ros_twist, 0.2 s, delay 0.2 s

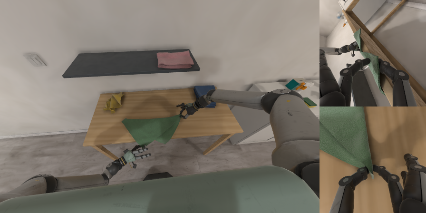R 589 -231 37, 14 52 -84, 99 -9 10, 0, tips 0 -11 145, 23 78 145, 0 3 147, -23 77 145. L 390 84 -23, 56 -83 -9, 58 46 -67, 11, tips 0 15 145, 23 -103 129, 0 -13 146, -23 -103 129. Base. Head -6 52. Camera 129 -8 765, 61 -6 -79, -10 -99 0

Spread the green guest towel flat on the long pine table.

right_twist: {linear: {x: 0.000, y: 0.000, z: 0.000}, angular: {x: 0.00, y: 0.00, z: 0.00}}
right_gripper: {position: 0.000}
right_thumb: {thumb_x: 0.000, thumb_y: 0.000, thumb_z: 0.000}
right_index: {index_x: 0.000, index_y: 0.000, index_z: 0.000}
right_middle: {middle_x: 0.000, middle_y: 0.000, middle_z: 0.000}
right_ring: {ring_x: 0.000, ring_y: 0.000, ring_z: 0.000}
left_twist: {linear: {x: 0.000, y: 0.000, z: 0.000}, angular: {x: 0.00, y: 0.00, z: 0.00}}
left_gripper: {position: 0.000}
left_thumb: {thumb_x: 0.000, thumb_y: -0.031, thumb_z: -0.005}
left_index: {index_x: 0.000, index_y: 0.000, index_z: 0.000}
left_middle: {middle_x: 0.000, middle_y: 0.036, middle_z: -0.005}
left_ring: {ring_x: 0.000, ring_y: 0.000, ring_z: 0.000}
cmd_vel: {linear: {x: 0.000, y: 0.000}, angular: {z: 0.00}}
head: {pan: 0.00, tilt: 0.00}
